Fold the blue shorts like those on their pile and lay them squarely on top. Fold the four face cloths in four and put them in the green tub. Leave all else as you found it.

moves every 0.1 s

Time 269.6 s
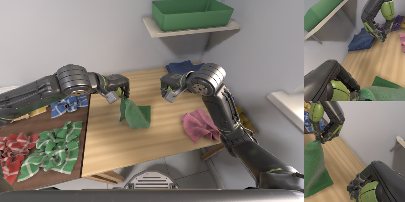C551 R511593332492599512444486582000t513544622i523550626m503550625r487551622l472553609e575605287 L468593331508599512448514416001t509463624i518448626m503446627r487453622l473451609e382566279 E500552

hold
hold
hold
hold
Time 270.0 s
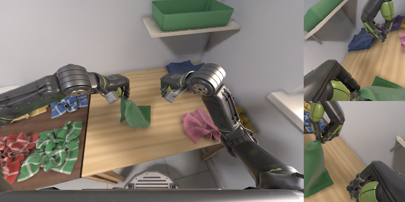C551 R511593332492599512444486582000t513544622i523550626m503551625r487551622l472553609e575605287 L468593331508599512448514416001t509463624i518448626m503446627r487453622l473451609e382566280 E500552

hold
hold
hold
hold
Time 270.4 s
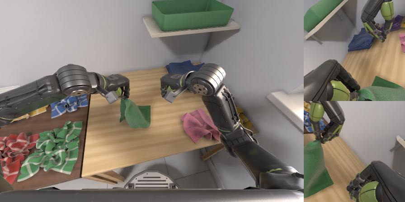C551 R511593332492599511444486582000t513544622i523550626m503551625r487551622l472553609e575605287 L468593331508599512448514416001t509463624i518448626m503446627r487453622l473451609e382566279 E500552

hold
hold
hold
hold
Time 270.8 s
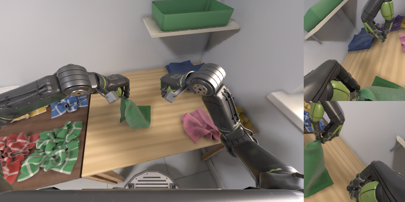C551 R511593332492599511444486582000t513544622i523550626m503551625r487551622l472553609e575605287 L468593331508599512448514416001t509463624i518448626m503446627r487453622l473451609e382566279 E500552

hold
hold
hold
hold
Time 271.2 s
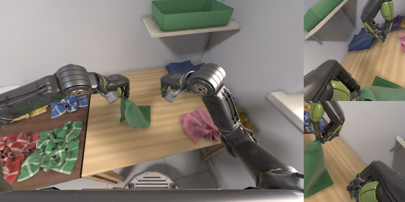C551 R511593332492599511444486582000t513544622i523550626m503551625r487551622l472553609e575605287 L468593331508599512448514416001t509463624i518448626m503446627r487453622l473451609e382566279 E500552

R503500499500502501500t500497500i500502500m500502500r500503500l499503501 L501495500501497500500
R505501500499503503500t500484502i501515503m500515502r500512501l498513502 L502491502501494500500
R507503501499505505500t500473502i501529502m499528501r500529501l499528501 L503487504501491500500
R508505501498506506500t500468501i500531500m501528500r500530500 L503484506501488501500
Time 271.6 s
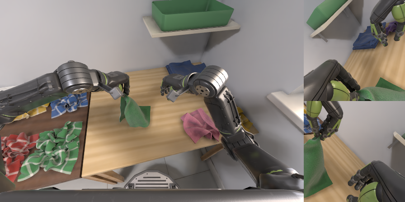C551 R513595333488599511450485585029t513526624i524570628m503570627r487570623l470572611e576607285 L468589333506599514457515411001t509463624i518448626m503446627r487453622l473451609e383565282 E500552

R509505501498507506500t501477500i499519499l501517499 L503482507501487501500
R509505501498507506500i498510498m501510499l502510498 L503483507501486500500i501518492
R508505501498507506500t501496500r500503499 L502484507501486500500
R507505500498507506500 L502484507501487500500
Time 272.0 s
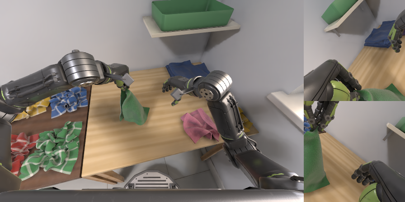C551 R516597333480598509461484591061t514509624i522584626m504584626r487585622l472586609e577610280 L469582336504599516476516404000t511462624i522449626m503448626r487453622l473451609e389563289 E500552

R507504500499507507500t501501500i499500499 L503486507501487500500
R507504500499507507500 L503487507501487500500
R507504500498507506500 L503489507501487501500e517490515
R506504500498507506500 L503490508501487501500
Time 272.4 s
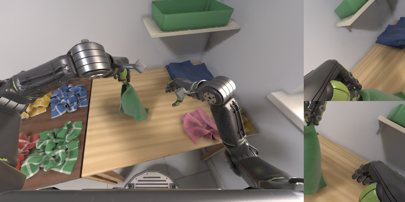C551 R518599334471595508472483595060t515510624i521584625m504585626r487585622l472586609e578613274 L470577340500598518496518402000t511461624i522449626m503449626r487453622l473451609e396560296 E500552

R505504500499507506500 L503490508501487500500
R504505500500507506500 L503491507501487501500e515488512
R504504500500507506500 L503492507502487501500e515481511
R505504499500507506500 L503492508502486501500e513477510
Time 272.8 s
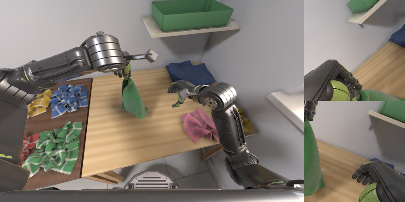C551 R520602335463592511484482597060t515510624i521584625m504585626r487585622l473586609e578616268 L471574344496598519516520403000t511460624i522449626m503449626r487453622l473451609e403554302 E500552

R505504499499507506500 L502492508502487501500e515478509
R504504499500507506500 L503491508502487501500e514479508
R504504499500508506500 L503493508501487501500e515479507
R504503499500508505500e495506488 L503493508501487501500e516480506
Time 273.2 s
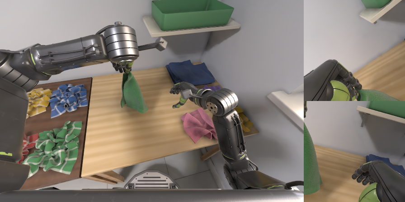C551 R522603335457589515497482598060t515510624i521584625m504585626r487585622l472586609e576619262 L472570348491598520534522409000t510457623i523449626m503452624r487453622l473451609e409544305 E500552

R503504499499507505500e495504486 L502493508502487501500e517481506
R503504500499507506500 L503493509502487500500e517481505
R503505499500507506500 L503496509502487500500e518482504
R503504499500507506500 L503495509502487501500e520484504
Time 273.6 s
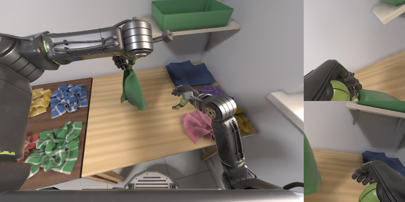C551 R523606335451585519509483598060t515510624i521584625m504585626r487585622l473586609e574622256 L473569353487597520552524418000t511457623i523449626m503451625r487453622l473451609e417536308 E500552

R502503499500507506500 L503496509502487501500e520483503
R501503499500507505500 L503497509501487501500e520483502
R501502498500506504500 L502497507501489500500e516486501
R501501499499504503500 L501497504502493500500e511490500
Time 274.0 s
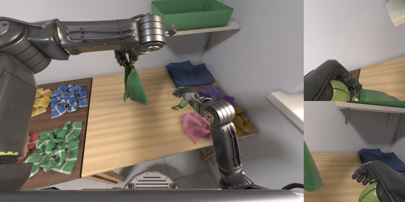C551 R523607335447581523520485597060t515510624i521584625m504585626r487585622l472586609e570624251 L474568356482597519565526429000t511456623i523449626m503450625r487453622l473451609e425530309 E500552

R500500499500502502500 L500498502501496500500e506495500
hold
R499499499500500500500 L499499499500500500500
hold
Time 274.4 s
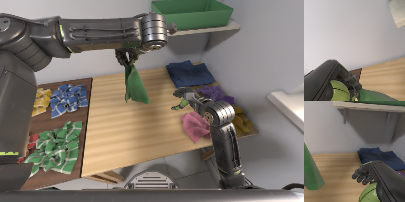C551 R523607335446581524521486597060t515510624i521584625m504585626r487585622l472586609e570624250 L474568357482597519567526430000t511456623i523449626m503450625r487453622l473451609e426528309 E500552

hold
hold
hold
R499499499
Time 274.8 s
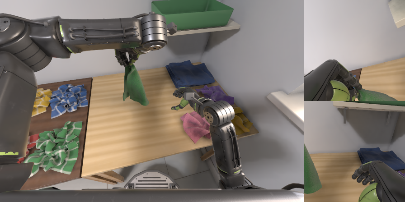C551 R523607335446581524521486597060t515510624i521584625m504585626r487585622l473586609e570624250 L474568357482597519566526430000t511456623i523449626m503450625r487453622l473451609e426528309 E500552

hold
R499499499
hold
hold
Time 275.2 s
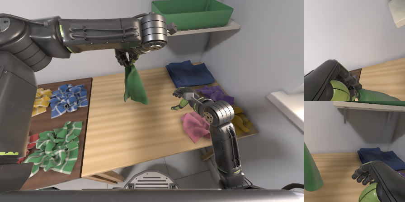C551 R523607335446581524521486597060t515510624i521584625m504585626r487585622l473586609e570624250 L474568357482597519566526430000t511456623i523449626m503450625r487453622l473451609e426528309 E500552

hold
hold
hold
hold
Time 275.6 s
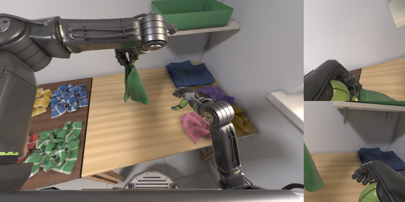C551 R523607335446581524521486597060t515510624i521584625m504585626r487585622l473586609e570624250 L474568357482597519566526430000t511456623i523449626m503450625r487453622l473451609e426528309 E500552

hold
hold
hold
hold
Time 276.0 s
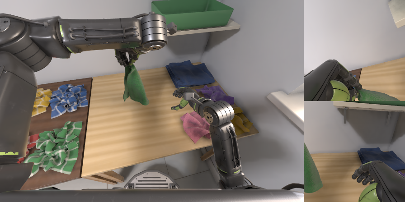C551 R523607335446581524521486597060t515510624i521584625m504585626r487585622l472586609e570624250 L474568357482597519566526430000t511456623i523449626m503450625r487453622l473451609e426528309 E500552

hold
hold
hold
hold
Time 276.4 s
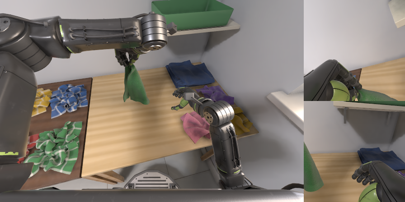C551 R523607335446581524521486597060t515510624i521584625m504585626r487585622l473586609e570624250 L474568357482597519566526430000t511456623i523449626m503450625r487453622l473451609e426528309 E500552

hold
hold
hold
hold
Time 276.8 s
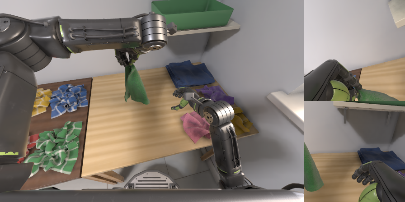C551 R523607335446581524521486597060t515510624i521584625m504585626r487585622l473586609e570624250 L474568357482597519566526430000t511456623i523449626m503450625r487453622l473451609e426528309 E500552

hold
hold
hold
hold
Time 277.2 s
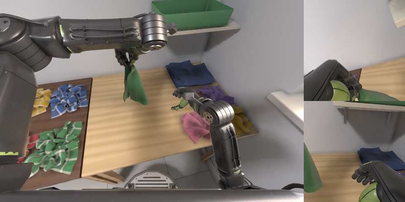C551 R523607335446581524521486597060t515510624i521584625m504585626r487585622l473586609e570624250 L474568357482597519566526430000t511456623i523449626m503450625r487453622l473451609e426528309 E500552

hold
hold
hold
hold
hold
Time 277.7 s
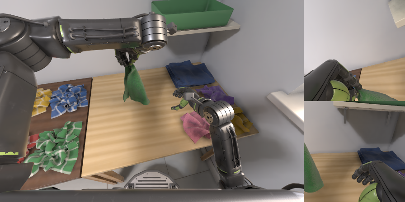C551 R523607335446581524521486597060t515510624i521584625m504585626r487585622l473586609e570624250 L474568357482597519566526430000t511456623i523449626m503450625r487453622l473451609e426528309 E500552

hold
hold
R496498498501498498500t500503500i500498500m500497499r500498500l500497500
R492498496501495495500t500513500i500488500m500487499r500488500l500487500
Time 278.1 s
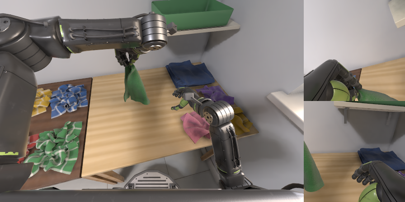C551 R523607335447581523520485597059t515510624i521584625m504584626r487585622l473586609e570624250 L474568357482597519566526430000t511456623i523449626m503450625r487453622l473451609e426528309 E500552

R487498496501492491500m500488500
R484499495501490489500t500511500i500488500m500488500r500488500l500489500
R482499495502490489500t500502500i500498500m501500500l500496500
R482498495502489489500t501511498i500494499m500497499r500496500l500497500
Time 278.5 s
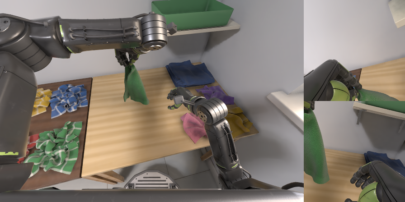C551 R517607333456588519504481598033t515523624i521571625m504571625r487571622l472572609e571623256 L474568357482597519566526430000t511456623i523449626m503450625r487453622l473451609e426528309 E500552

R482498495502489488500t500502500i500498500m500497500r500498500l500499500
R482498495501489488500m500499500
R481498495501489489500t501509498i500493499m500497499
R481499495502489489500t500498500i500499500m500501500
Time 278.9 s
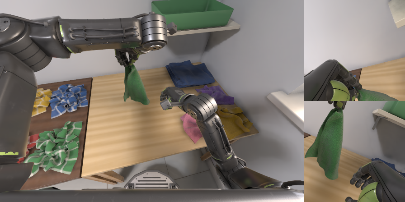C551 R509607331470594515484480597027t515527624i521567625m504570625r487569622l472571609e570620265 L474568357482597519566526430000t511456623i523449626m503450625r487453622l473451609e426528309 E500552

R482499495502489489500t500506499i500496499m500497500
R482498494502489489500t499494502i500504501m500500501
R481498495502489489500
R481499495501489489500e497487524
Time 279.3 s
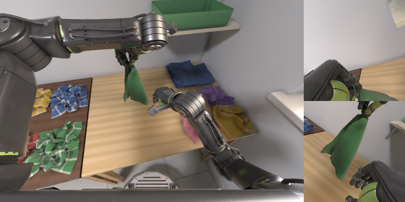C551 R502607329484598514465481591026t515527624i521567625m504568625r487569622l472571609e567617273 L474568357482597519566526430000t511456623i523449626m503450625r487453622l473451609e426528309 E500552

R481499495501490489500i500501500e500484528
R481499495502490489500e497484525
R481498495502489489500e494483524
R481498495502489489500e495481525
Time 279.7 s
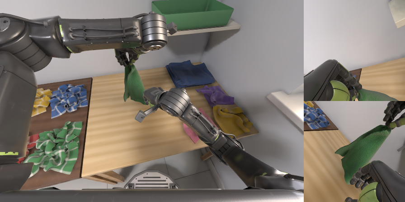C552 R494607327498599516447486584028t515525625i521568625m504569625r487569622l472571609e565610284 L474568357482597519566526430000t511456623i523449626m503450625r487453622l473451609e426528308 E500552

R481499494502489489500e496479526
R481499495503490490500e495478524
R480500495506490490500e494479522
R479500495508490491500e493480519
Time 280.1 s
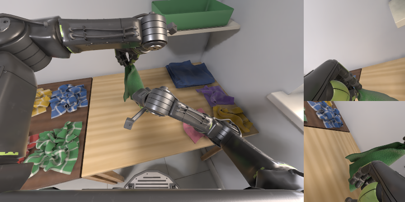C552 R486607325512597523433491574028t515525625i521568625m504569625r487569622l472571609e563601294 L474568357482597519566526430000t511456623i523449626m503450625r487453622l473451609e426528308 E500552

R479501495509490492500e489485514
R478501496509490492500
R477502497509491491500
R477502498509491491500
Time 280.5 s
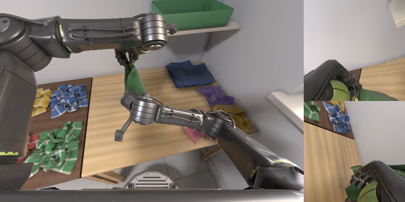C552 R477608324520590538422491562028t515525625i521568625m504569625r487569622l472571609e556596299 L474568357482597519566526430000t511456623i523449626m503450625r487453622l473451609e426528308 E500552

R478503499509490491500
R479503500509490492500
R480503501509491492500
R481504502509491491500
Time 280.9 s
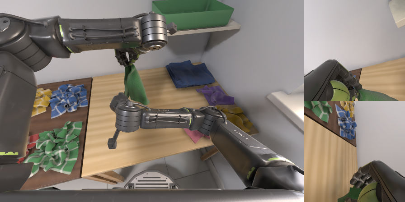C552 R468609325525581553413495549028t515525625i521568625m504569625r487569622l472571609e549592302 L474568357482597519566526430000t511456623i523449626m503450625r487453622l473451609e427528308 E500552

R483504504509490491500
R485504506509490492500
R487505512508490494500
R489506518508489496500
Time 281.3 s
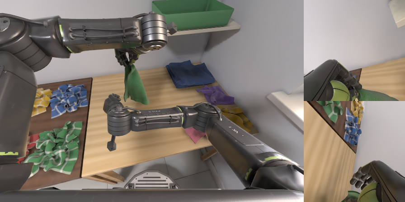C552 R461611329525570567406500535028t515525625i521568625m504569625r487569622l472571609e545589303 L474568357482597519566526430000t511456623i523449626m503450625r487453622l473451609e427528308 E500552

R492506520506491498500e506492505
R494504517504493499500
R497502509
hold
